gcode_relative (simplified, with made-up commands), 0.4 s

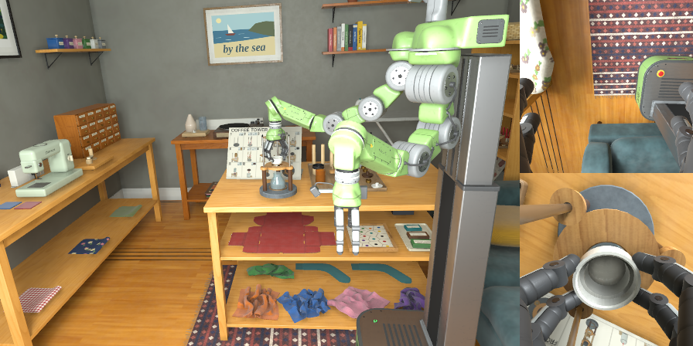R 596 -404 180, 0 0 -100, 84 54 0, 44, tips 18 -30 146, 18 30 146, -18 30 146, -18 -29 146. L 325 475 218, 1 0 -100, 0 -100 0, 126, tips 18 74 147, 18 -74 147, -18 -74 147, -18 74 147. Base. Camera 394 1386 685, 15 -94 -31, -99 -14 -5

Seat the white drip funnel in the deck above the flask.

T1 G91 G1 X-0.1 Y0.1 Z-10.0 A0.0 B0.0 C0.0 S29.1
